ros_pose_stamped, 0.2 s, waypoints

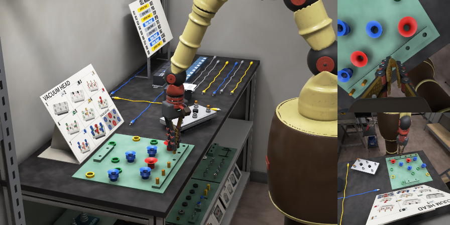R 527 -195 84, 1 -1 -100, -82 -57 -1, 9. Camera 510 1630 1006, 2 -92 -40, -100 -2 -1
pose: {position: {x: 0.5271, y: -0.1951, z: 0.0837}, orientation: {x: 0.887, y: -0.462, z: 0.006, w: 0.000}}
gripper: {position: 0.0088}

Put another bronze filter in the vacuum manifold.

pose: {position: {x: 0.5231, y: -0.2340, z: 0.1090}, orientation: {x: 0.887, y: -0.462, z: 0.003, w: 0.000}}
gripper: {position: 0.0000}
